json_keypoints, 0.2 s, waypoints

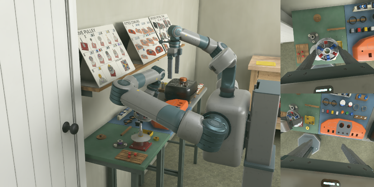R 432 -404 1154, 0 0 -100, 0 -100 0, 128. L 520 -145 970, 29 0 -96, 5 -100 1, 94. Camera -115 1371 1632, 38 -87 -31, -92 -40 0
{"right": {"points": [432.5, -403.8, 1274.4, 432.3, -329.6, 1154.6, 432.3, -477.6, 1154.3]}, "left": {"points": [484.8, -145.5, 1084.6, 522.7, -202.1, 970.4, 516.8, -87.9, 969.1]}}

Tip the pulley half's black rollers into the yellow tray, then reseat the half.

{"right": {"points": [432.2, -403.8, 1274.5, 432.1, -329.7, 1154.5, 432.0, -477.7, 1154.5]}, "left": {"points": [499.3, -99.5, 1102.5, 534.0, -144.5, 984.7, 484.5, -53.2, 981.1]}}
